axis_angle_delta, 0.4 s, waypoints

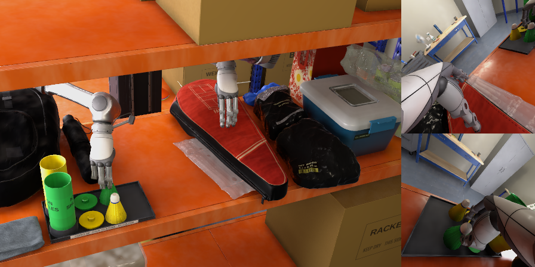R 703 -494 78, 6 -4 -100, 86 -51 7, 25, tips 15 27 134, 26 69 135, 6 68 135, -11 44 71. L 680 -64 187, 0 0 -100, -92 40 0, 104, tips 9 10 133, 25 -112 135, 6 -113 135, -11 -113 131. Base. Camera 1847 -938 1064, -69 47 -55, 53 84 5

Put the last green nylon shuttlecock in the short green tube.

right position: -0.1 0.0 0.3; rotation: 0.88 -0.20 0.43 0.1; gripper: 1.9; thumb: 0.0 0.0 0.0; index: 0.0 -0.2 -0.1; middle: 0.0 -0.8 0.0; ring: 0.0 0.0 0.0
left position: 0.0 0.0 0.0; thumb: 0.0 0.0 0.0; middle: 0.0 0.0 0.0; ring: 0.0 0.0 0.0
base: 0.0 0.0 0.0
